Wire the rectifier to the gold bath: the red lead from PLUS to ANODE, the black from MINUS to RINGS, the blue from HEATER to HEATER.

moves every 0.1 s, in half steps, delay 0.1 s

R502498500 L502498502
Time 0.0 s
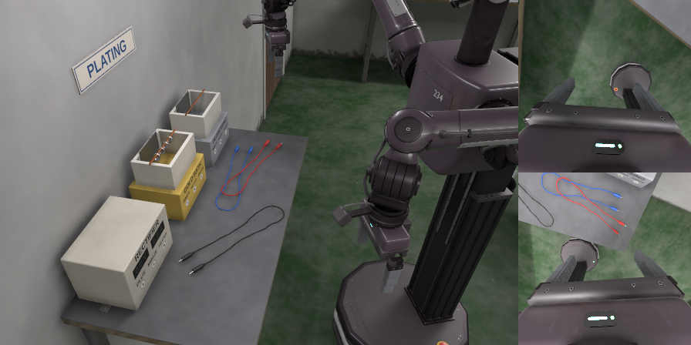C538 R513639567500600500483500598110e587567586 L557656379500600500482500598110e631571376

R502494500 L502494502
R504482501e495482497 L502480500e494482501
R504464501e496466499 L502464500e494464501
R504452501e495456495 L504452501e496454503
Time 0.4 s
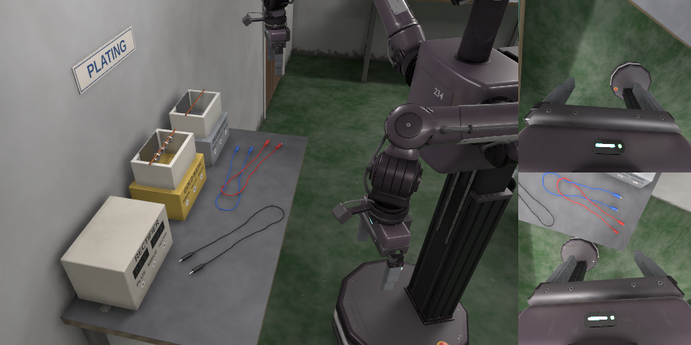C538 R513635567500600500483500598110e587565586 L557653379500600500483500598110e631570376

R504450501e494456491 L504450501e497454505
R502454500e495458493 L502454500e494458503
R500460500e495460495 L502460500e494460501
R500462500e495462497 L502462500e494460501
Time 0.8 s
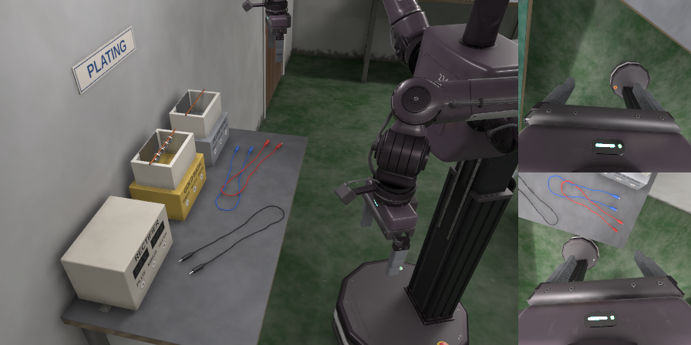C538 R513625567500600500483500598110e587555585 L557642379500600500482500598110e632560377

R502468502e494466501 L502468500e493464497
R504484501e494476503 Le493476495
Re494492501 L504496501
hold
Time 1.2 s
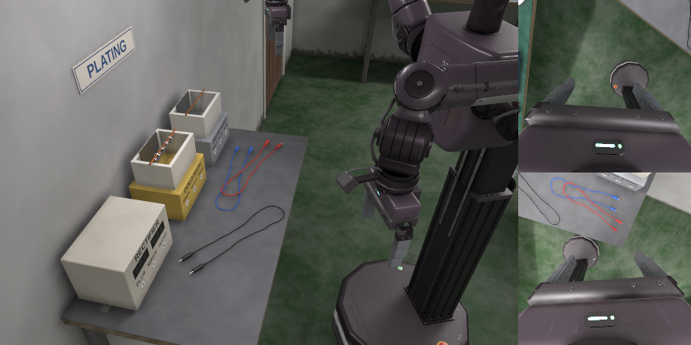C538 R513620567500600500483500598110e587548586 L557637379500600500482500598110e631553376

hold
hold
hold
B503498494
B508493482
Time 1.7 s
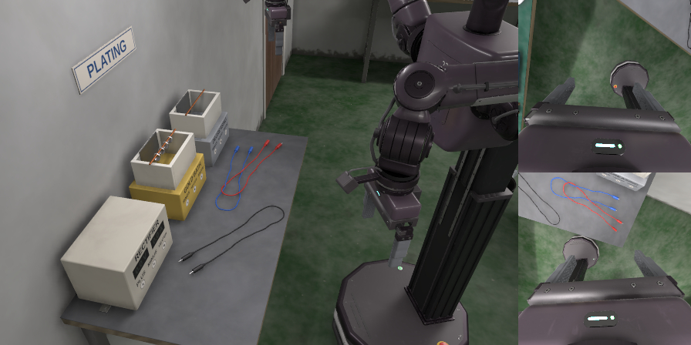C538 R513620567500600500483500598110e587548586 L557637379500600500482500598110e631553376

B515487467
B521481454
B526476443
B528473436
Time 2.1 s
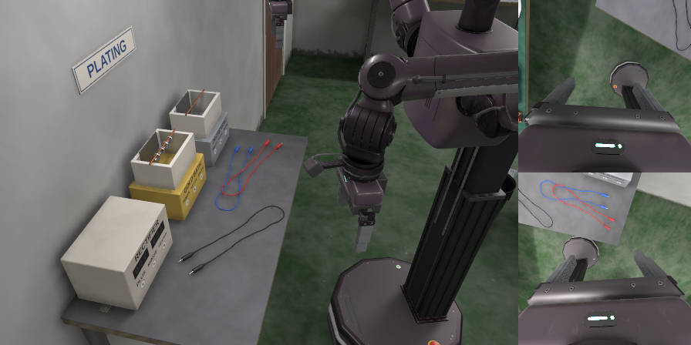C538 R515619582500600501492499600110e588548595 L541638391500600500492500600110e613553382

B530471431
B530471430
B529472433
B526475439
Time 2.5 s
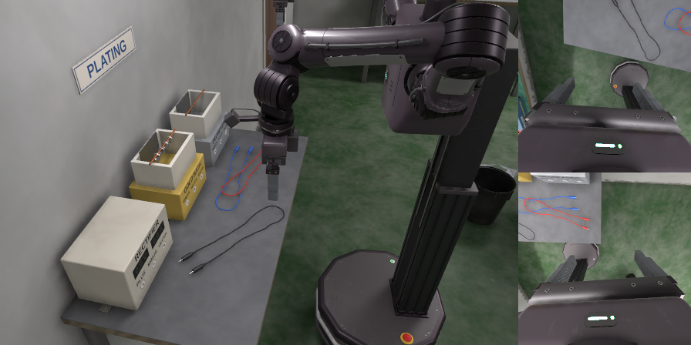C538 R523620624500600500515500599110e600548620 L503637432500600500515500599110e569553407

L503498498 B523478447
B518483459
B512489472
B506495486
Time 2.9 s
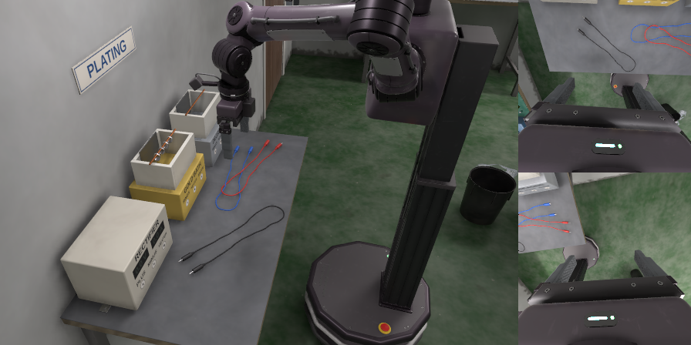C538 R533620647500600500529500596110e607548630 L486637460500600499529500596110e552553422

hold
hold
hold
hold
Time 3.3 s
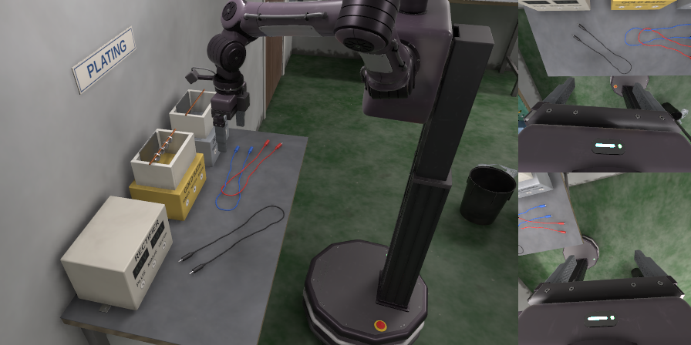C538 R535620649500600500531500595110e609548631 L484637463500600500531500595110e548553425

hold
hold
hold
hold
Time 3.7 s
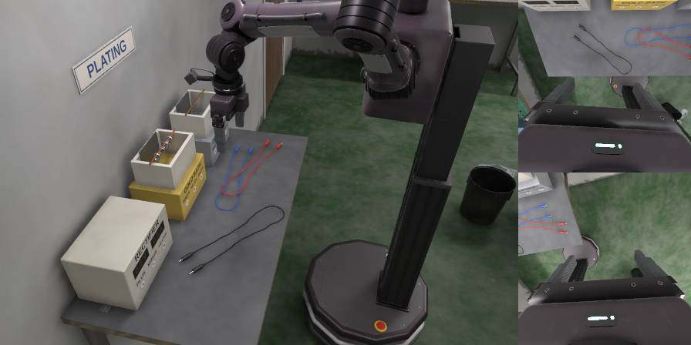C538 R535620650500600500532500595110e608548631 L483637464500600500531500595110e548553426

R505496496
R503498497
E511503
E535509
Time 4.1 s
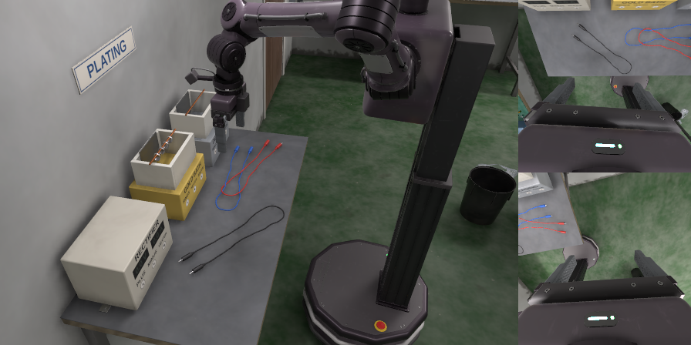C538 R535620649500600500531500595110e608548631 L484637463500600500531500595110e548553425

E568517
E599525
E623531
E635534
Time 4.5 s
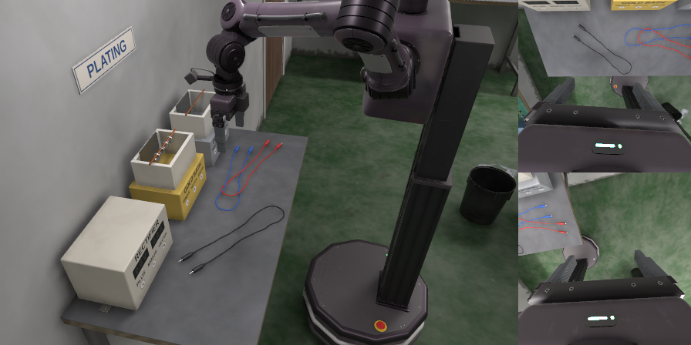C538 R535620650500600500531500595110e608548631 L484637464500600500531500595110e548553425

E634533
E619530
E592523
E556514
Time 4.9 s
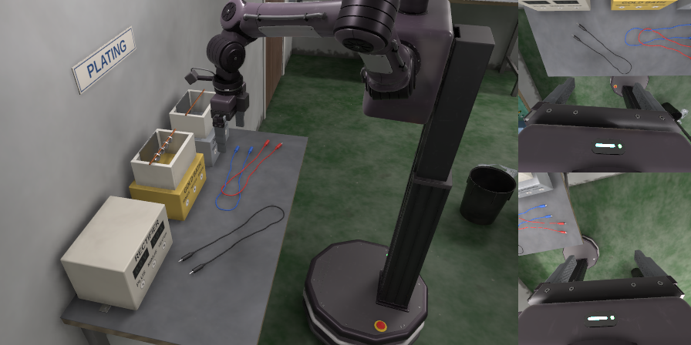C538 R535620650500600500531500595110e608548631 L484637463500600500531500595110e548553425

hold
hold
hold
hold
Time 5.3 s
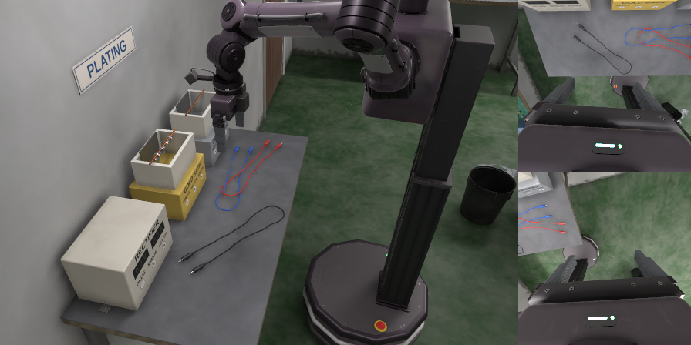C538 R535620650500600500531500595110e608548631 L484637463500600500531500595110e548553425

hold
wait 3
L503500499504502501500
L503500497506504500500
L504500495511506500500
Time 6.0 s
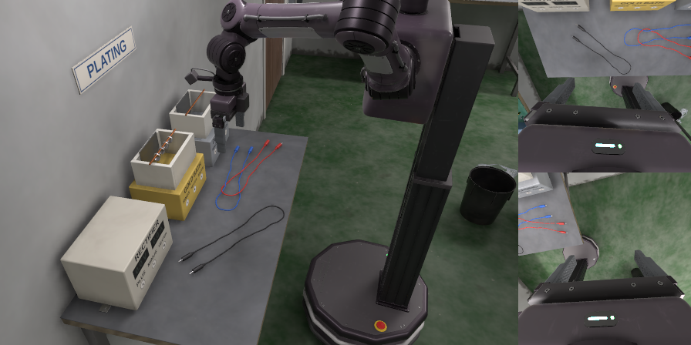C538 R535620650500600500531500595110e608548631 L484637463500600502533498594110e549554424

L504502495515510501500e510512482
L503504497518512502500
L503504499522516504500
L503506503526518505500e515530469
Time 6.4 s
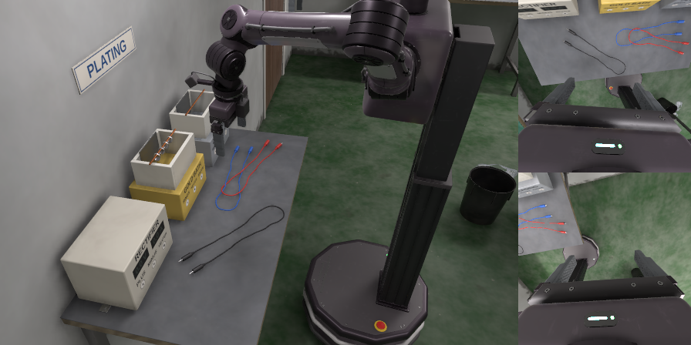C538 R535620650500600500531500595110e608548631 L484638463500599514540487591110e551557420

L504508508530522506500
L504508514533526510500
L504508525536528513500e515550465
L503508533539532516500
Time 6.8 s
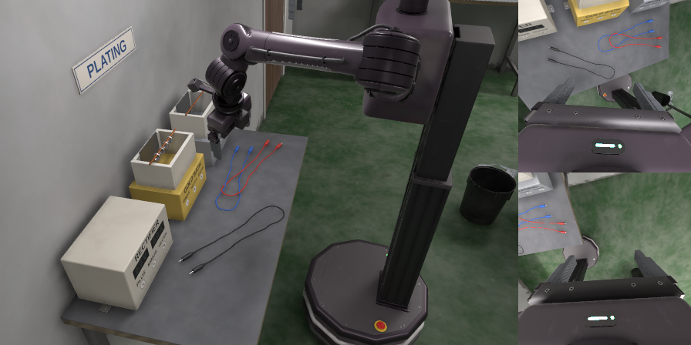C538 R535620650500600500531500595110e608548631 L484640466499593537557470576110e556566411

L504508544542536519500
L502508554543536522500
L498510561544534524500e488584481
L493514568544530524500e479592486
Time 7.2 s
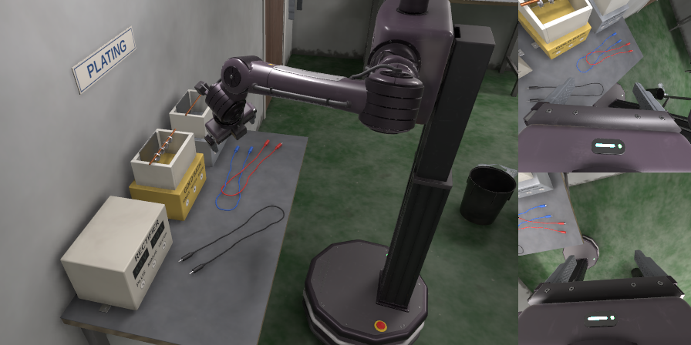C538 R535620649500600500531500595110e608548631 L484642476500576565580460546110e558580404

L489522573539524520500e469594493
L487532574535518515500
L484546575529510508500e456594516
L482558581522506504500e451588529
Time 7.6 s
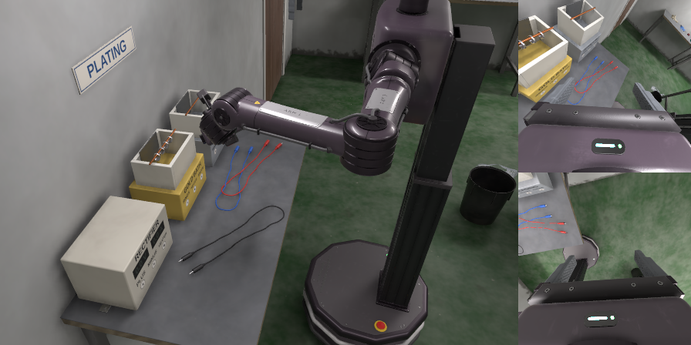C538 R535620649500600500531500595110e608548631 L480649492504553585591462519110e551601403

L485566590515504499500e444582539
L494576595508504494500e442578549
L499578604505506493500e441570560
L510578614502508494500e437562569
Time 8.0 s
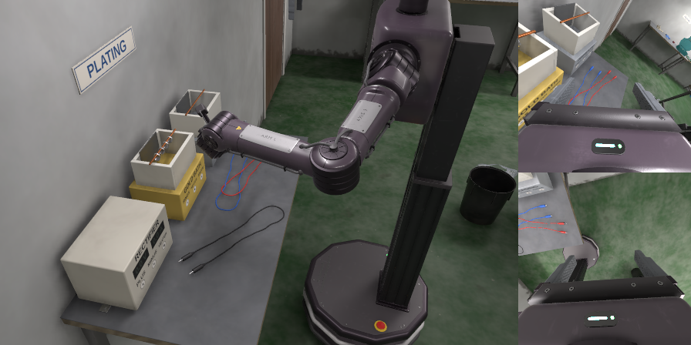C538 R535620649500600500531500595110e608548631 L477665513509543590591459511110e540619411

L521576620497510497500e441554577
L531572621494514500500e443544584
L538566620491518501500e445532589
L546562616490520505500e448524594
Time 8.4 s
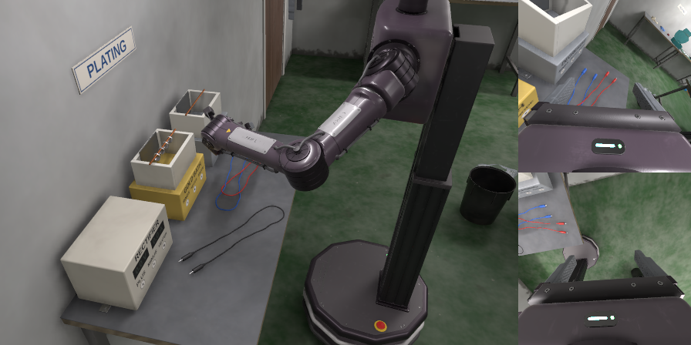C538 R535620650500600500531500595110e609548631 L483684544521546586590457501110e524633433

L550558609487520508500e454516594
L554554600485520512500e458508593
L553548591484522515500e465500594
L550544581483522517500e470494596
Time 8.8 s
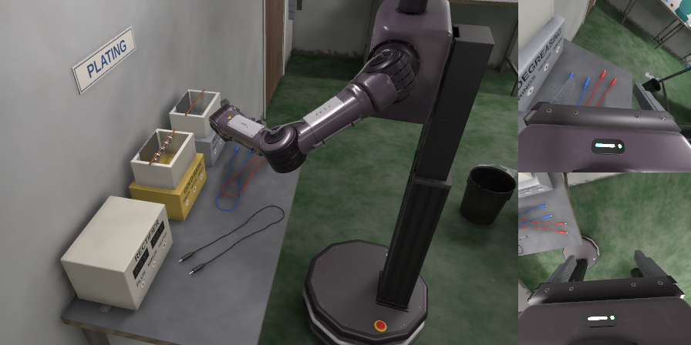C538 R535620650500600500531500595110e609548631 L493695564530555578592463491110e516635448

L545542571484520520500e476490591
L541538559484520522500e479484588
L533532550484520522500e486480582
L527528544486518522500e492480578
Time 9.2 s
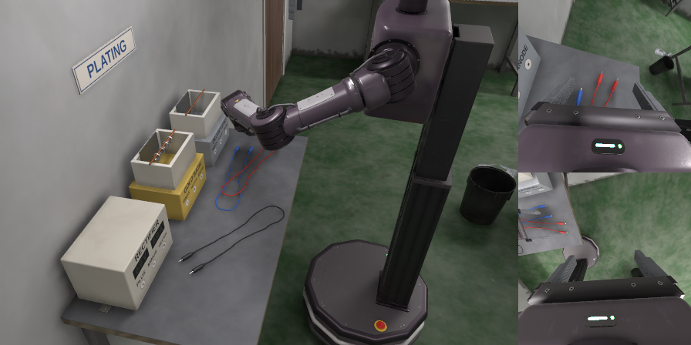C538 R535620650500600500531500595110e609548631 L502705580532569565595476479110e511633468

L521526535488518521500e496480571
L515520529488516521500e499480563
L510516525491514520500e501482556
L508512520491512518500e504482548
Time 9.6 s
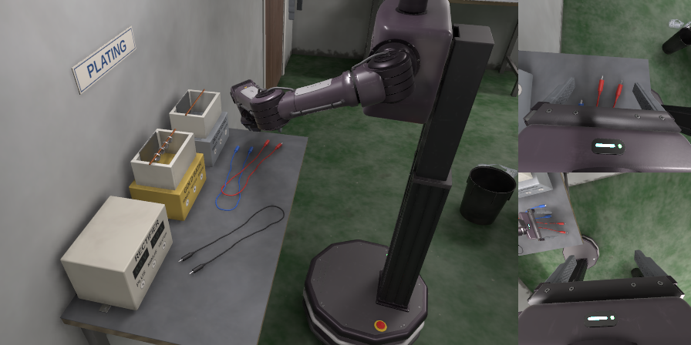C538 R535620650500600500531500595110e609548631 L506710589528580553594489468110e510628483

L504508514492510516500e504484542
L504506512495508515500e504488536
L501504509496506511500
L501502504497504508500
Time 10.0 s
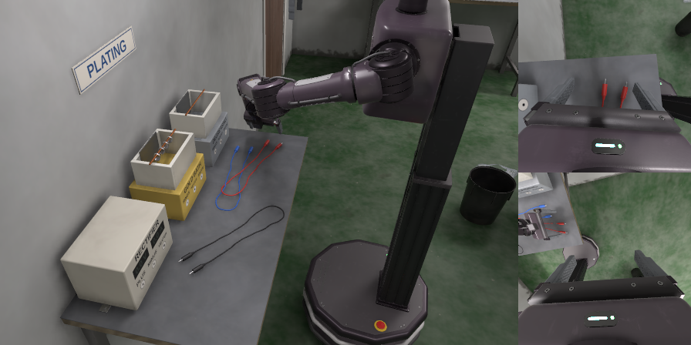C538 R535620650500600500531500595110e609548631 L507713592521586547592498461110e510625491

L502500501499502504500
L503498499
hold
hold
hold
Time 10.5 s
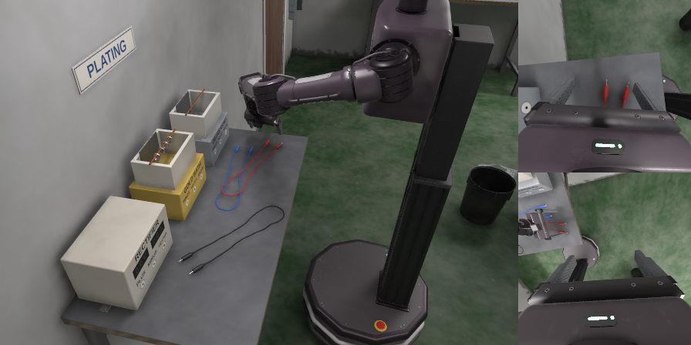C538 R535620650500600500531500595110e609548631 L507713593520587546592500460110e511624493

hold
L504496495
hold
hold
hold
